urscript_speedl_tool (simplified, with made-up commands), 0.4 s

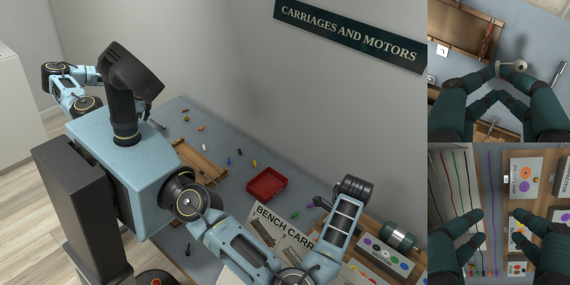R 354 869 569, 0 100 0, 72 0 69, 36, tips 18 -26 131, 19 26 131, -19 26 131, -19 -27 131. L -292 960 1202, -17 99 -1, 40 8 91, 0, tips 19 6 131, 19 -9 131, -19 -5 130, -19 5 130. Base. Camera 1039, 2 66 75, 100 -3 0

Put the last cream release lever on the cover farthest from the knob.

right: speedl(in_tool([0.000, 0.000, 0.000, 0.00, 0.00, 0.00]), a=5)
right: rq_move(172)
right: set_thumb([0.000, 0.000, 0.000])
right: set_index([0.000, 0.000, 0.000])
right: set_middle([0.000, 0.000, 0.000])
right: set_ring([0.000, 0.000, 0.000])
left: speedl(in_tool([-0.026, -0.046, -0.027, 0.01, -0.05, 1.66]), a=5)
left: rq_move(255)
left: set_thumb([0.000, 0.000, 0.000])
left: set_index([0.000, 0.000, 0.000])
left: set_middle([0.000, 0.000, 0.000])
left: set_ring([0.000, 0.000, 0.000])
set_base([0.000, 0.000, 0.000])
